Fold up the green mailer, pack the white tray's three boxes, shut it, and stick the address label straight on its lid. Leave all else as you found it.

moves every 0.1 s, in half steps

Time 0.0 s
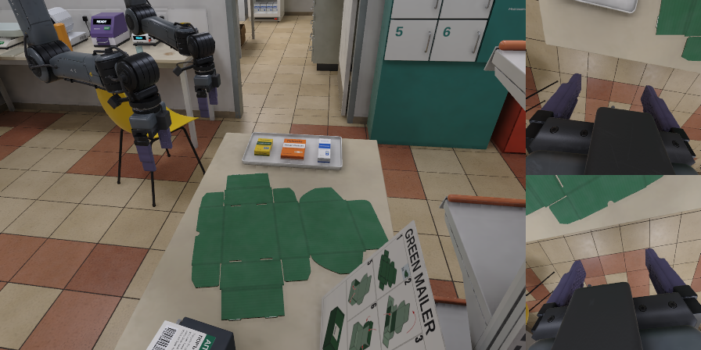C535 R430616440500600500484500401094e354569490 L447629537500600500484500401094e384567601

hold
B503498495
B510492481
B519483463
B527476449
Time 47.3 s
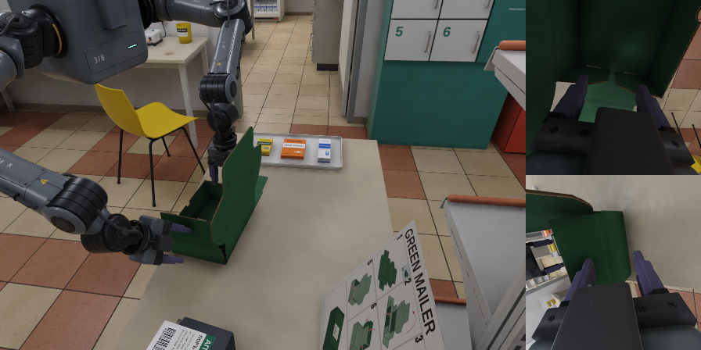C535 R446654403542572555478567429060e352571390 L466660469498600494404500530075e474556538

R513520551492500501500
R511522550489500505500
R511526550487500505490
R511532547480500503500
R510534541475502504500
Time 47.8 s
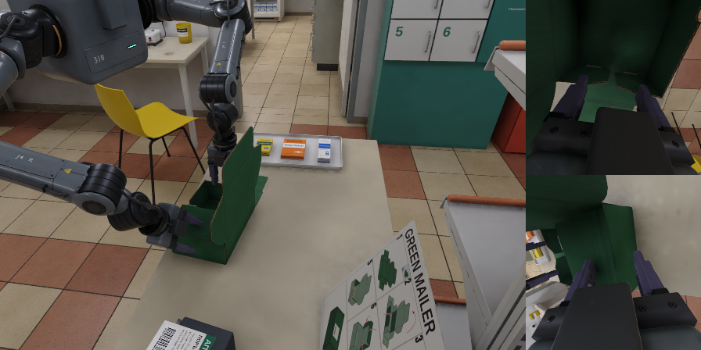C535 R450660415540581543475555420057e353574391 L466660469498600494404500530076e474556538

R506540526468504504500
R501544508463504503500e518506503
R498544496462504502500e518504503
R497546493462504502500
R499536494460502501500 L495512506
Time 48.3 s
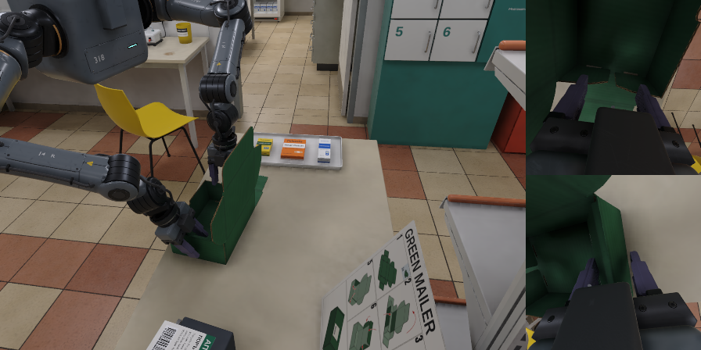C535 R451670416540591513471525408050e357576392 L466660469498600494404500530075e474556538

R500528493460502501500 L495504506
R499520494462502502500 L496494505
R498512496464500502460 L498484503502498501500
R501506496474500501460 L501474508501484498500
R501504496486500502460 L503470517501470498460
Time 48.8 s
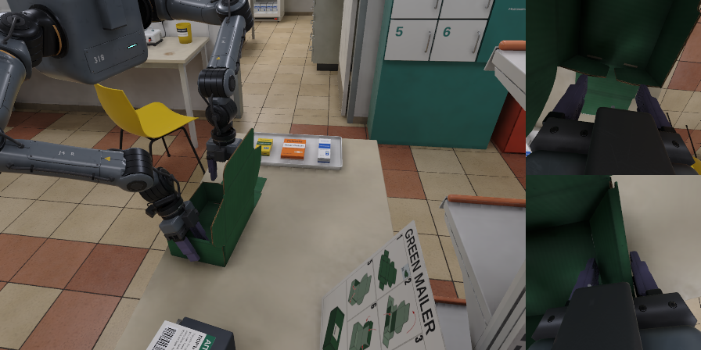C535 R451674415538591485471497404045e362579393 L466655471499600495402500522076e475554539

R500504497 L505476523502466501460
R498502496499500502490 L508484530502466501460
R494504491499502502490 L508490533502466501500
R495506494498502503491 L507496535502466501500
R498502496496500502493 L512498535503466502460
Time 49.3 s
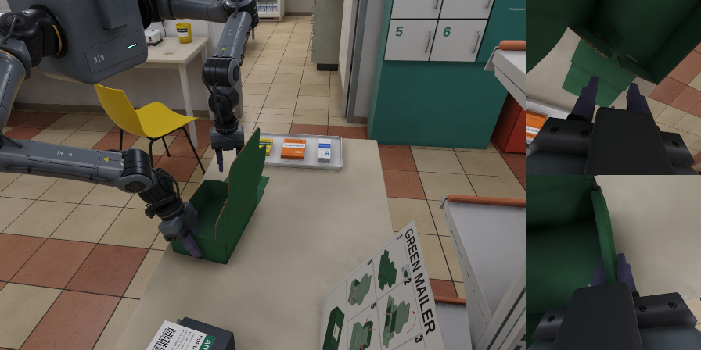C535 R451674414539591487470499405013e362579393 L468652479500600496401499488039e479554548

R498500496497500500493 L513500534502466501460
R498500496499500502493 L512502535502466501464
L509502531502470501500
R500500500 L507502517502484501500e505500513
R500500500 Le500496503
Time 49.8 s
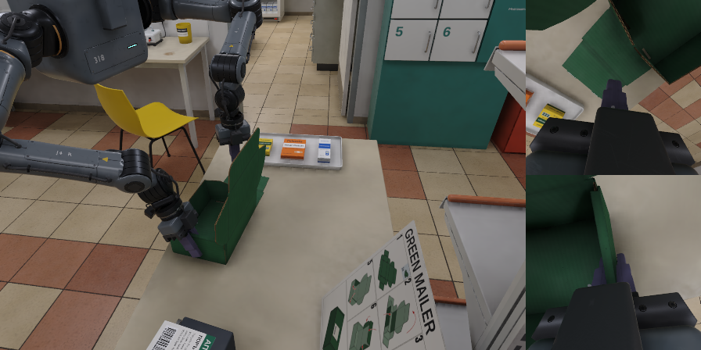C535 R451674414539591487470499405013e361579393 L471652487499600498406499465000e482555555

L498500499500500500500
hold
R500502500500500500500
hold
hold
R500500500499500502507
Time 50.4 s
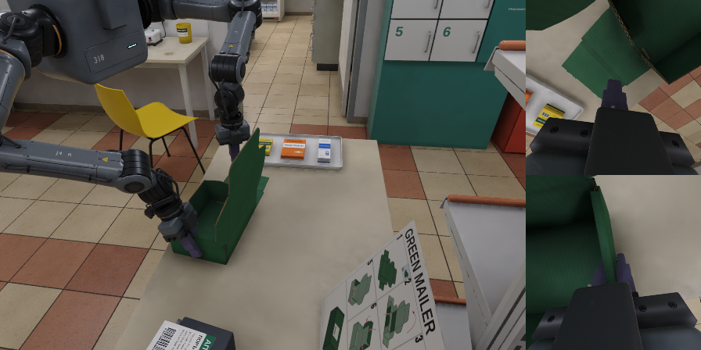C535 R451674414539591487470499405013e361579393 L471652486500600497406499465000e482555555

R500506500
R500512500500500500500 L503502507500496500500
R497518500 L513514537500482500500
R496524499 L523528568502466501500
R494530501 L528534581503448502500
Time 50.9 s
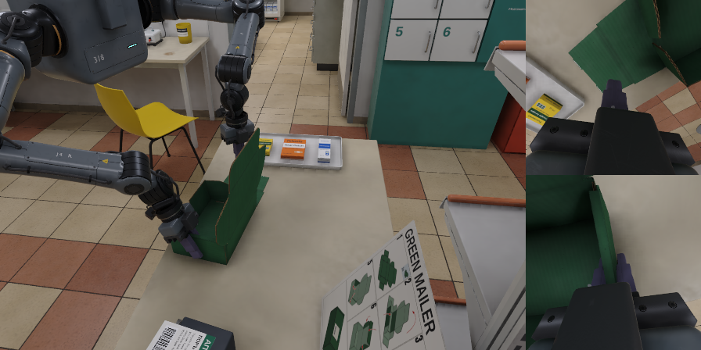C535 R451675414539591487470499405014e361580393 L475656496499600498415499448000e484558562

R492532501500500503510 L526534580503436502500e511522570
R492532501 L524542576503434502500e507522562
R493530503 L521552567504434501500
L512568548503444500500
R494528501 L506574529502458501500
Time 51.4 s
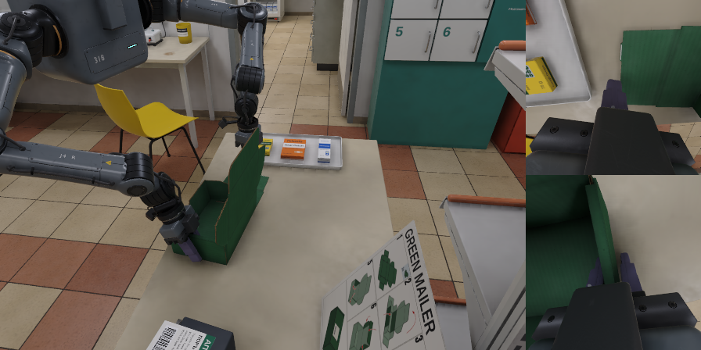C535 R451676414537592488470499405024e363580394 L481671512499600500458500409000e486567577

R494528501498498496491 L501550516502476501500
R496526502 L501516506
R498520503499500494500
R498514503500500493500
hold
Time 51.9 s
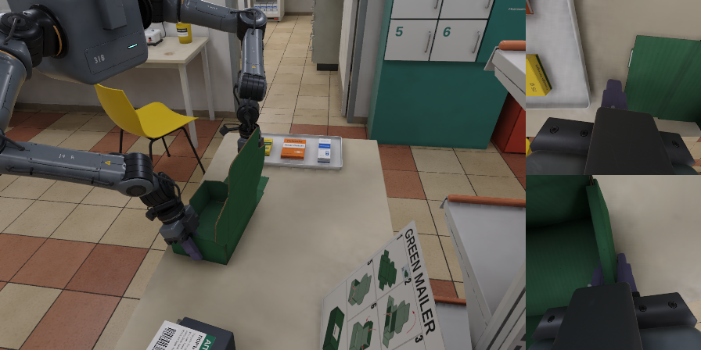C535 R451676414537592488470500405015e362580394 L481675514498600501464500407000e485571578

hold
hold
hold
R496516502
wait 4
L498500503
hold
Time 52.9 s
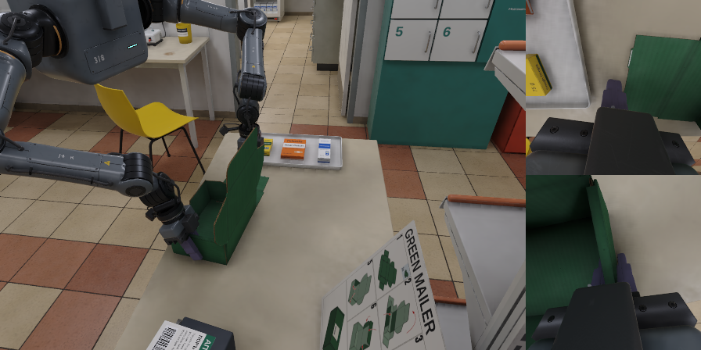C535 R451676414538592488470500405015e362580394 L481675514498600501464500407000e485571578

hold
hold
L501512498
L502524494
L497522493
L497512493
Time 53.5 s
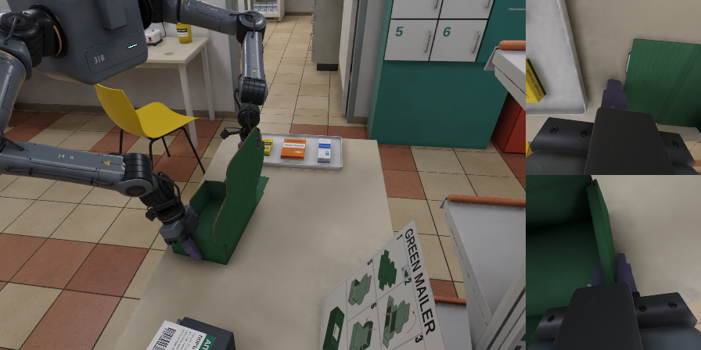C535 R451676414538592488470500405015e362580394 L481678512498600501464500407000e484573576

L496506492
L494502488497500498500
L494500491493500485500
L496496495490500473500
L495494496486502468500e503494517
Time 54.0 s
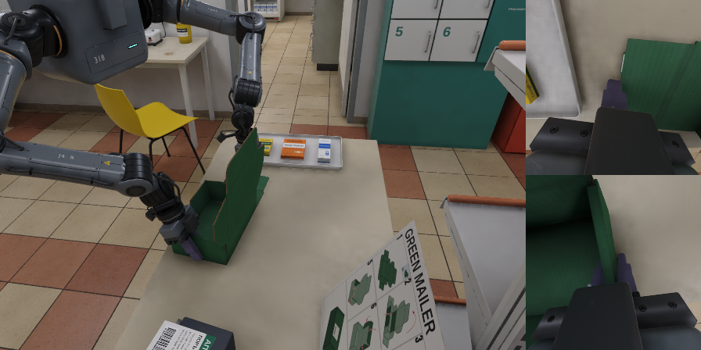C535 R451676414538592488470500405015e362580394 L481678510510600497464501407000e484574576

L495492496485500470500
L495488494482488484500
L495486494478480499500e497514549
L496484492471484506500e493520579
L496480492466492510500e490512593
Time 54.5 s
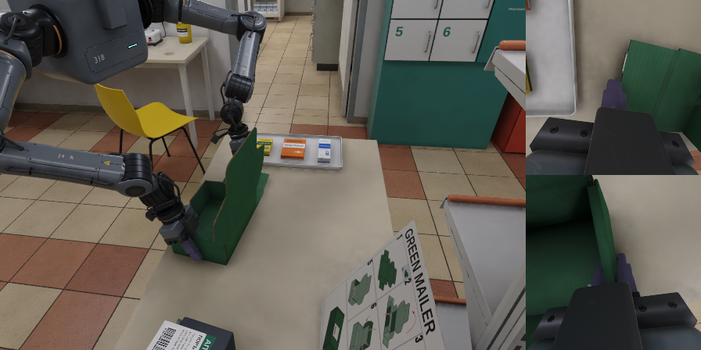C535 R451676414538592488470500405015e362580394 L481675510522596481474487404000e484575588

L496474492463498510500e487502594
L495468489463500510500e484496587
L494464488464500509500e481496578
L493462485464500509500e480496569
L491460481464502509500
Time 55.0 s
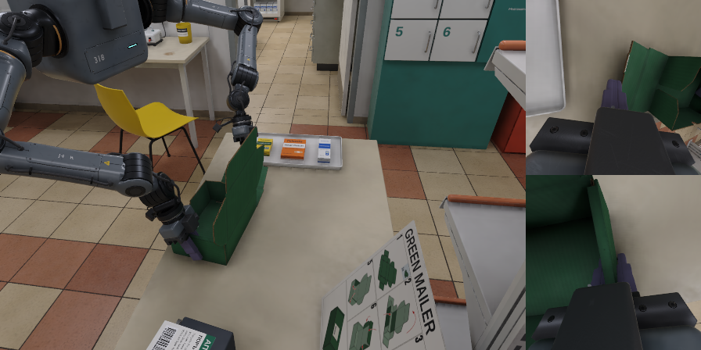C535 R451676414538592488470500405015e362580394 L480666507514586450478454414000e479575610

L492456477464504509540
L488456472466504510540
L486454465470504508540
L481456454481506506540
R496516502500500497540 L477464446495506504540e518494464
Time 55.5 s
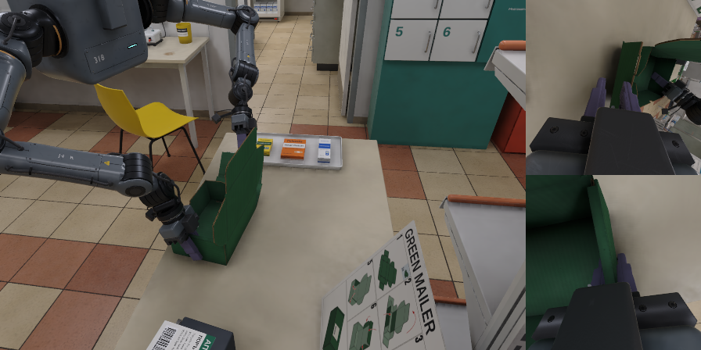C535 R451676414538592488470500405015e362580394 L477654497505569428479430431032e476576617

R496516502500500497540 L478480442502504501528
R496516502498498496540 L478498445504502501500
R496516502498498496540 L480514449506500499500
R496516502500500497533 L482520450506500499500
L483522451507500497500e511512437
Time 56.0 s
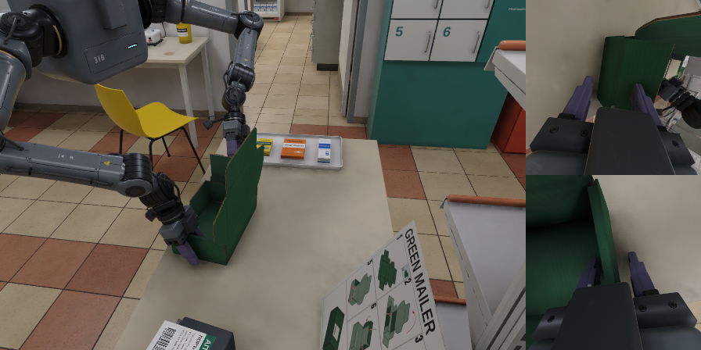C535 R451676414537592489470500404052e362580394 L471653482503572430478433430060e481578602

L485520452510500497500e510506431
L484520454512500497500e507508429
L484524454513500495490e503508424
L484532457517498493500
L487534463524498490500e491516413
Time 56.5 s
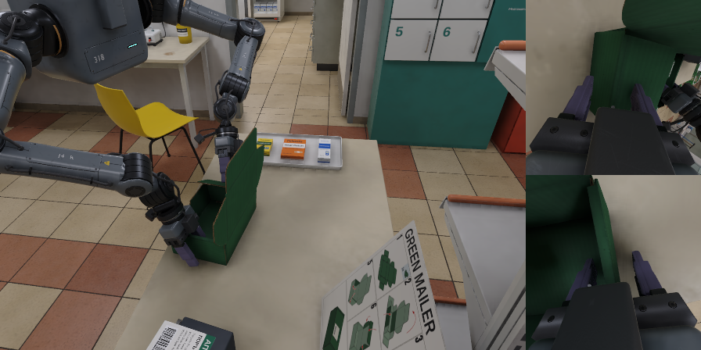C535 R451676414537592489470500405056e362580394 L468659469507579439476442422057e482580581

R496516502 L492538477529498487500e483530421
L497544493532496483500e474540430
L501542506534494480500e469542433
L505540511534496477500e463542434
R498510503 L505536511534496477500e458544435
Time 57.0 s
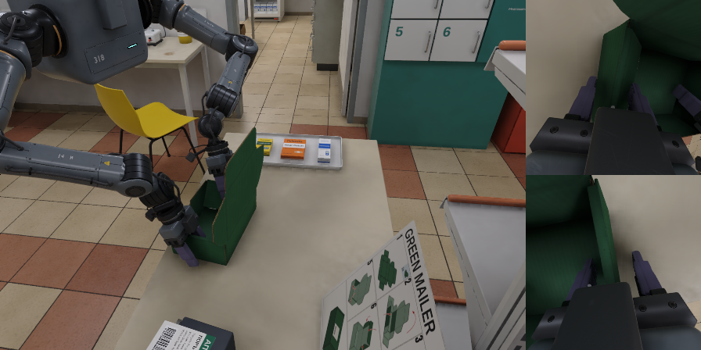C535 R451676414537592489470500405056e362580394 L468669466523590464471471409050e475590562

R498504503 L505532511534496480500e451540431
R498496503 L504524508534498480500e454520423
R498484503500498497500 L503516507533500482460
R498462503505488504500e497474490 L502506504525500486460
R500444503510478510500e504460488 L502502501513500492460
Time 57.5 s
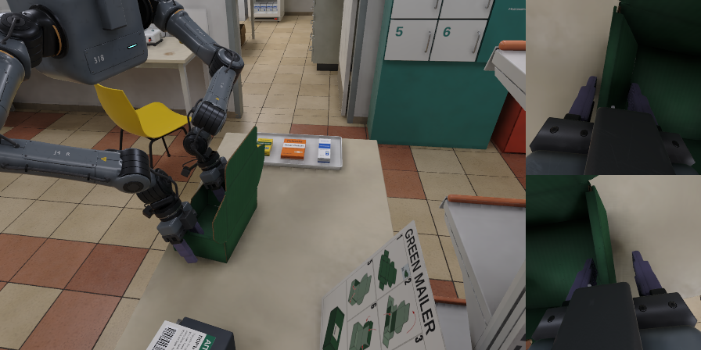C535 R450672414537593491474501403056e361578392 L468674468539591489470502405050e464595544

R498446503511478513500e504466491 L505502504
R491456506512480511500 L503502507500500500490
R489460505512480511500 L502504511502500501490
R489460502510480510500 L500506510504500501490
R491458499509476511500 L502500504503500500490
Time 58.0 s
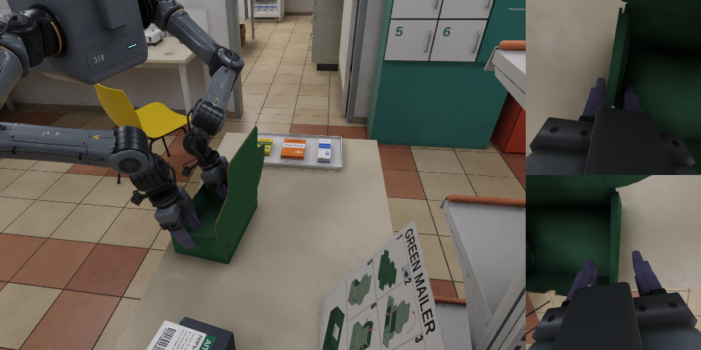C535 R448659415528596508493510401056e361570391 L469674469540591490470503405031e464595545

R491458496509470511500 L502498501500500500469
R494458495509466509500
R492462494509468509500 L500502503500500500500
R495478496505482506500
R498492499500494503500
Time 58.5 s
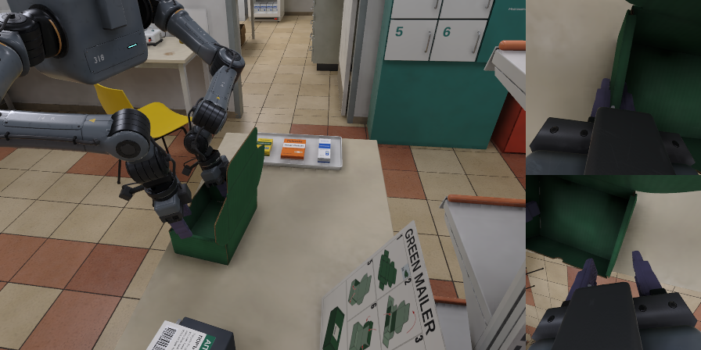C535 R446649414516597521518518403056e364565390 L469674469539591488470501405013e465595546

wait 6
L501500498
hold
hold
hold
L500506500500500500507
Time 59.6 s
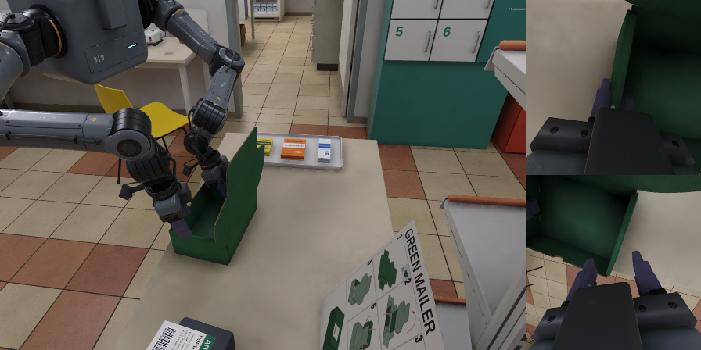C535 R446649414516597520519517403056e365565390 L469674469539591489470501405013e465595545

L500512500
L500516503
L500524503
L498530503
L498532503500500500510e490520507
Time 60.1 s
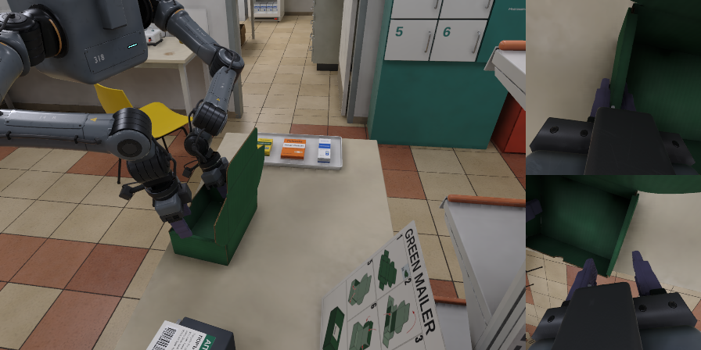C535 R446649414516597520519517403056e365565390 L469675468539591488470501405014e464595546

L496530505e489524512
L497528508e490520507
Le492514504
hold
L500526507500498493491
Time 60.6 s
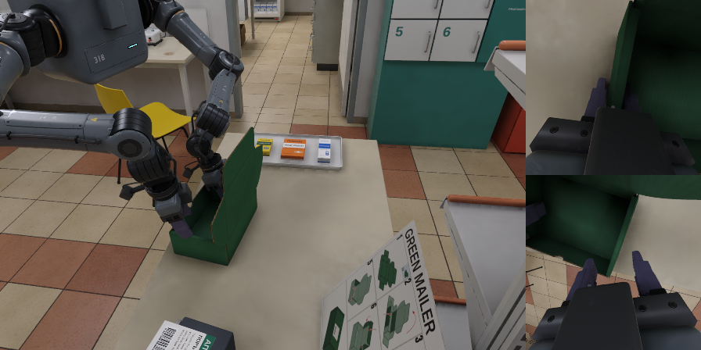C535 R446649414516597520519517403056e365565390 L469676468536592488469500405024e463598547

hold
hold
hold
hold
hold
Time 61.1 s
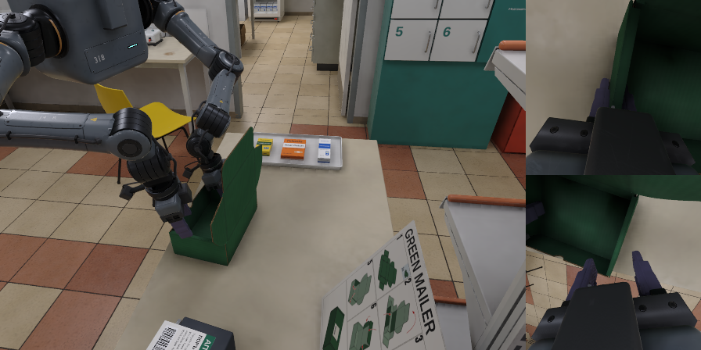C535 R446649414516597520519517403056e365565390 L469677468536592488470500405015e463598547

hold
L505512504499500494485e494512508
L512500501497500493500e493516513
L513498499e496510509
R503500502 L510498500e498506506
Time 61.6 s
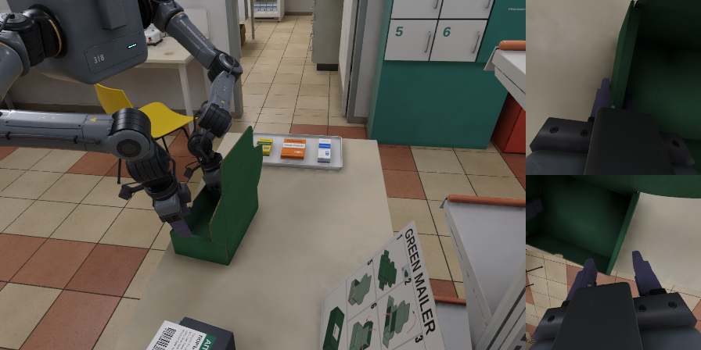C535 R446649414516597520518517403056e365565390 L470676468537592488469500405013e462600549

R510500510 L510500510e500510517
R515500523 L515500523e501518530
R525502537 L524502539
R532502548500498500500 L531502549500498500500
R536500553 L535502554
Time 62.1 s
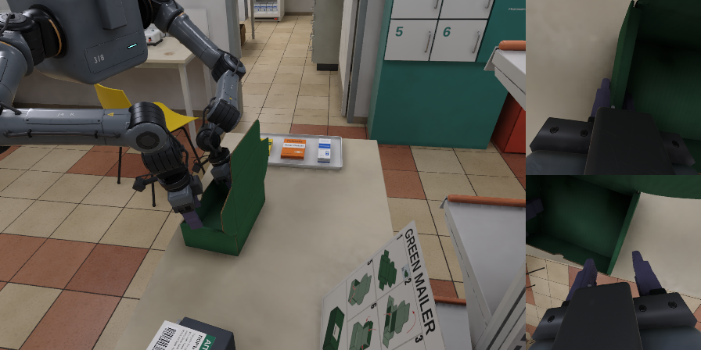C535 R452649423515597520519517403056e371567392 L476676477538592488470500404013e464603557

R534500552 L535502554500498497500
R535500550500498500500e543502516 L533502553
R534502549e544500517 L530502551
R528500540 L526502543500498500500
R519500528501498498488 L519502531500498500531
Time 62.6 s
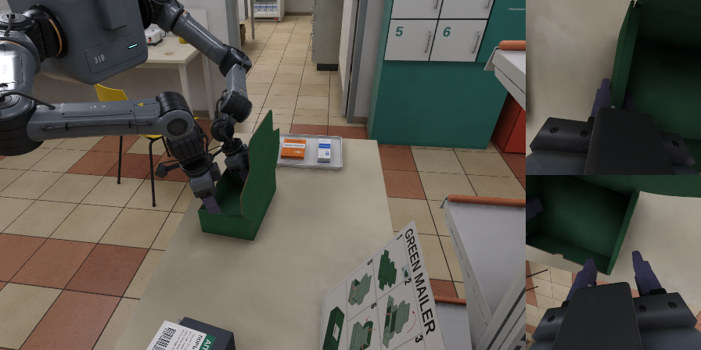C535 R461649435515597521520517404056e383568396 L484676490538592488472500404013e469603571

R510498503504486495500 L508502513
R506496482505474489500 L500496503500502500500
R504494474510460480500 L494466498498512506500e515482511
R503494475511448474500 L490434500497522515500e524468518
R505494476511442471500 L492436504498524516500e528462520
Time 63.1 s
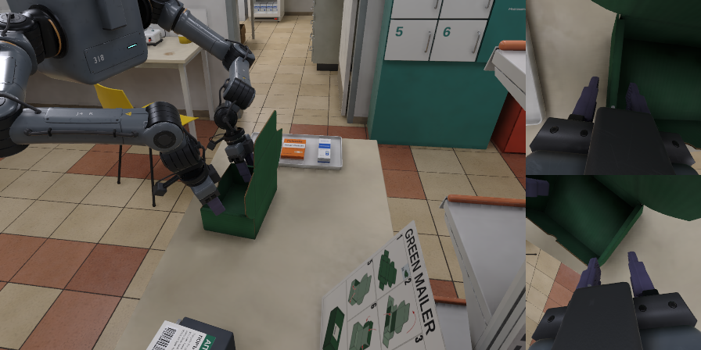C535 R463647431521592534555517419044e378568394 L483667491530594483462496408044e472599575

R505494476513440472500 L490452503497520515500e529458518
R503496475513442472500 L489460502497518515500e527456517
R505496476511442471500 L491456506498522513540e526452521
R505494476511442471500 L497440532500538507540e535428544
R505494479511446474500 L506430561503552500540e538406577
